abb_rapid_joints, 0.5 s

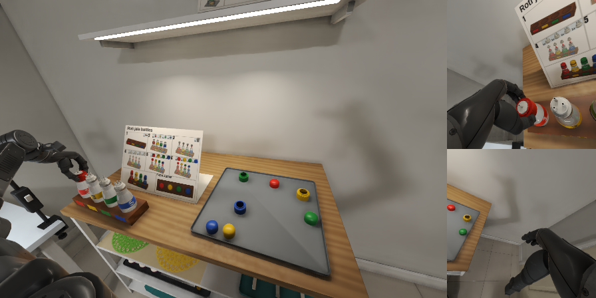R joints 123 35 -60 97 83 -115 58, 446 -157 408, 0 0 -100, 100 0 0, 96, tips 15 -12 123, 21 106 124, 4 106 125, -13 107 122, -28 104 102. L joints 96 111 -73 46 93 -68 -25, 132 877 142, 0 0 -100, -74 -68 0, 36, tips 26 -20 124, 24 -73 126, 6 -70 124, -10 -42 56, -22 -42 51. Torso joints 219. Base. Camera 120 61 512, 65 58 -49, 63 -77 -7
T_ROB_R: MoveAbsJ [122.6,35.2,-59.6,97.1,83.4,-114.7,58.1], vmax, fine, tool0;
T_ROB_R: g_MoveTo 96.0;
T_ROB_R: Set_thumb [15.0,-12.1,123.1];
T_ROB_R: Set_index [21.1,105.7,124.2];
T_ROB_R: Set_middle [4.0,106.3,125.3];
T_ROB_R: Set_ring [-12.5,106.7,121.6];
T_ROB_R: Set_little [-28.1,104.4,102.2];
T_ROB_L: MoveAbsJ [96.4,110.9,-73.3,46.0,93.1,-67.9,-24.9], vmax, fine, tool0;
T_ROB_L: g_MoveTo 36.0;
T_ROB_L: Set_thumb [26.4,-20.4,124.0];
T_ROB_L: Set_index [23.7,-73.0,125.6];
T_ROB_L: Set_middle [5.5,-69.7,124.4];
T_ROB_L: Set_ring [-10.0,-42.5,56.1];
T_ROB_L: Set_little [-21.9,-41.6,50.9];
Set_torso [219.3];
Set_base [0.0,0.0,0.0];

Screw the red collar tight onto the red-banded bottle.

T_ROB_R: MoveAbsJ [122.6,35.3,-59.6,97.1,83.4,-114.7,58.1], vmax, fine, tool0;
T_ROB_R: Set_thumb [14.9,-12.0,123.1];
T_ROB_L: MoveAbsJ [96.2,110.9,-72.7,46.0,92.9,-68.1,-24.9], vmax, fine, tool0;
T_ROB_L: g_MoveTo 41.7;
T_ROB_L: Set_thumb [26.3,-17.5,124.1];
T_ROB_L: Set_index [23.6,-76.4,125.7];
T_ROB_L: Set_middle [5.2,-73.1,124.7];
T_ROB_L: Set_ring [-10.5,-42.0,56.7];
T_ROB_L: Set_little [-21.4,-41.2,51.2];
Set_base [0.1,0.0,0.0];
